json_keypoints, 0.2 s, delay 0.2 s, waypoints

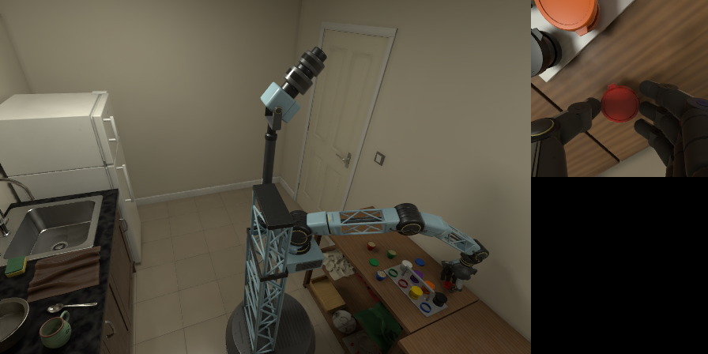R 920 -278 58, 1 0 -100, 57 82 1, 51, tips 0 -37 176, 30 34 178, 0 37 178, -30 33 178. Base. Camera -406 -870 1261, 25 81 -53, 96 -25 7
{"arm": {"points": [919.3, -278.1, 178.0, 899.9, -307.0, 57.8, 940.1, -248.5, 58.2], "thumb": [0.0, -37.1, 175.7], "index": [30.3, 34.0, 178.2], "middle": [0.0, 37.2, 178.3], "ring": [-30.3, 33.5, 177.6]}, "base": [0.0, 0.0, 0.000]}

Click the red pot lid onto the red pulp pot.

{"arm": {"points": [889.7, -239.4, 207.8, 874.0, -261.9, 87.6, 906.4, -215.6, 88.0], "thumb": [0.0, -33.1, 174.6], "index": [30.3, 32.7, 178.0], "middle": [0.0, 31.2, 177.1], "ring": [-30.3, 33.3, 177.6]}}
